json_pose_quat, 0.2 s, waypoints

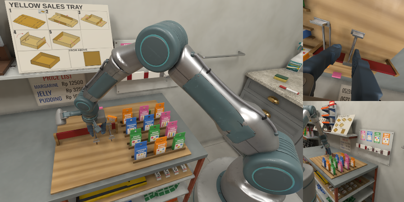R 592 347 890, 26 -4 -97, 16 99 0, 34. Base. Camera -40 434 1507, 69 -44 -57, -49 -87 7
{"arm": {"position": [0.592, 0.347, 0.890], "rotation": [0.130, 0.081, 0.988, -0.011], "gripper": 0.034}, "base": [0.000, 0.000, 0.000]}

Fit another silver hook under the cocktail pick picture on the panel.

{"arm": {"position": [0.592, 0.345, 0.862], "rotation": [0.131, 0.081, 0.988, -0.006]}}
